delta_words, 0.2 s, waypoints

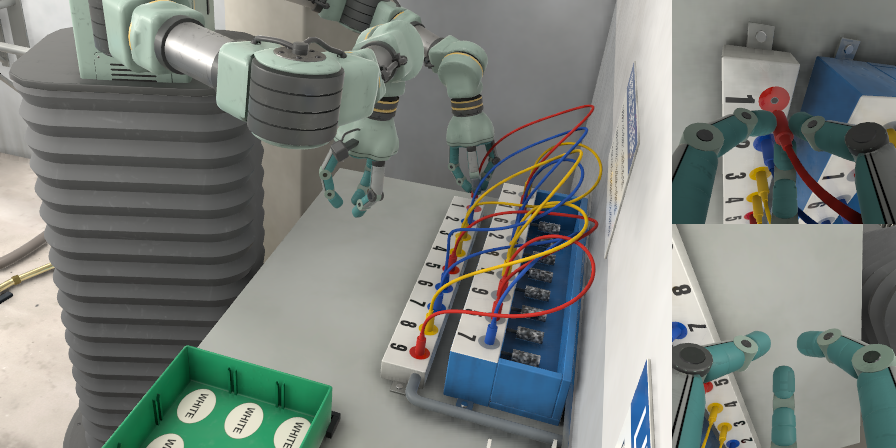R 44 528 938, -17 99 0, -50 -8 86, 24, tips 0 -20 147, 17 10 147, -17 10 147. L 303 645 1227, 21 96 -17, 92 -14 37, 12, tips 0 13 146, 13 -8 147, -12 -6 146. Base. Camera 730, 2 52 85, 100 -4 0

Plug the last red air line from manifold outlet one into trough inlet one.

R near 1i500500500m499500500 L right 2 down 6 close 12t500498499i497502499m502500499 B500500500
